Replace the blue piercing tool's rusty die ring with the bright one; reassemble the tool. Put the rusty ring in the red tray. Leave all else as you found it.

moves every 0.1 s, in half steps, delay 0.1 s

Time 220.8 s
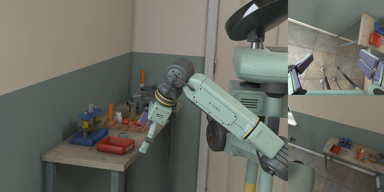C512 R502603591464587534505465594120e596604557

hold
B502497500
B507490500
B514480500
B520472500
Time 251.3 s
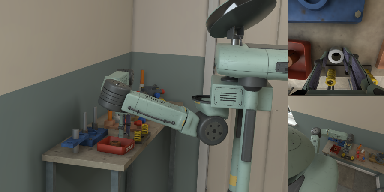C512 R481645746500600500526500597042e475585655

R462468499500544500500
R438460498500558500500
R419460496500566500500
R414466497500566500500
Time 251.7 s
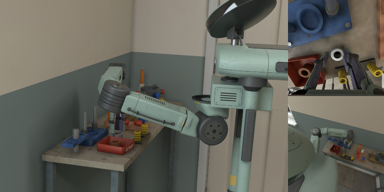C512 R471638745501600500558499581043e475586655

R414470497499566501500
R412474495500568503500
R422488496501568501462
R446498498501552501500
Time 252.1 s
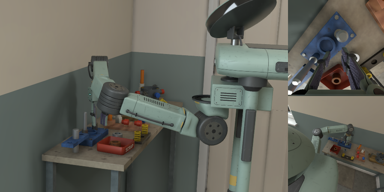C512 R453632744501600500590499544033e474588658

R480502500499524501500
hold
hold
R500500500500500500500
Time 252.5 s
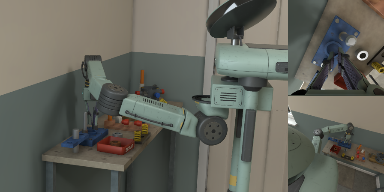C512 R448632744501600500596499528005e474590660

R503500500500500500540
R516502501500500500540
R535506501500500500540
R564512501500500500540
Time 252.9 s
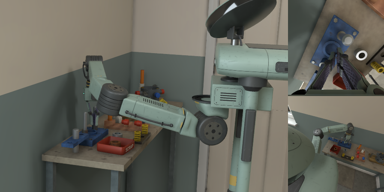C512 R450632744501600499596499528008e474590659

R583514501501502501540
R591516502501502501540
R585514502
R562510502
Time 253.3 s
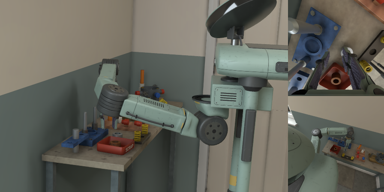C512 R468635744500600500596500527043e474590656

R538506501
hold
hold
R500500500
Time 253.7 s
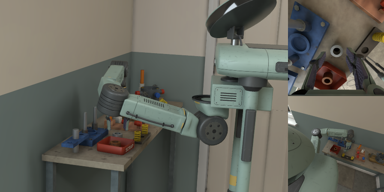C512 R475636745500600500596500527060e474589655

hold
R500500500500502500500
hold
hold
R501510501
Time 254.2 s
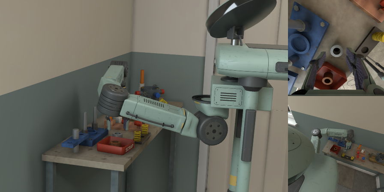C512 R475636745500600500597500526060e474589655

R501518501
R500530503
R499534501
R500528503
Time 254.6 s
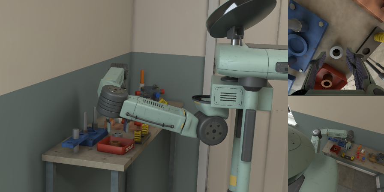C512 R475640745500600500597500526060e474591655

R501520501500500500460
R500512500500500500460
R500504500500500500460
R500500500500500500460
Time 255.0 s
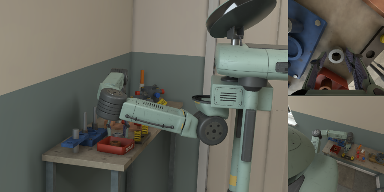C512 R475645745500600500597500526053e473593655

R500500500500500500460
R500500500500500500490
R500500500500500500490
R500500500500500500490
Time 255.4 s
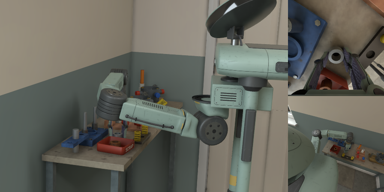C512 R475645745500600500597500526043e473593655

hold
hold
R497488500
R492476500500502500500
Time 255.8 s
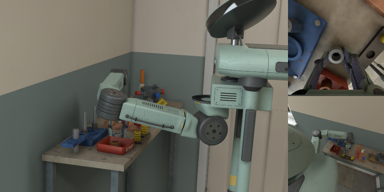C512 R475645745500600500597500526042e473593655

R470458499500506500500
R446450498500510500500
R422454496500510500500
R408466497500510500500
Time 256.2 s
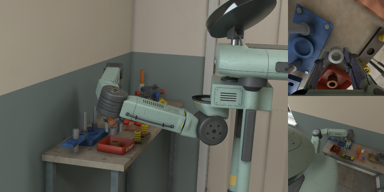C512 R469637745501600500598499522042e474591656

R407480495499510501500
R417492497500510503500
R443504498501508501500
R470514499501504501500
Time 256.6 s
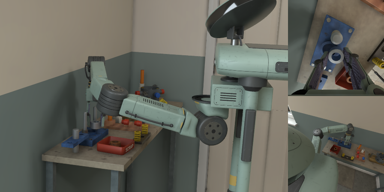C512 R450632744501600500599499515042e474590659

R489512500
hold
hold
hold
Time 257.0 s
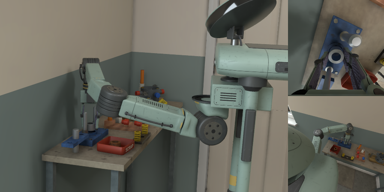C512 R446635744500600500599500513042e473591660

R500502500
R500508500
R500514500
R500516500
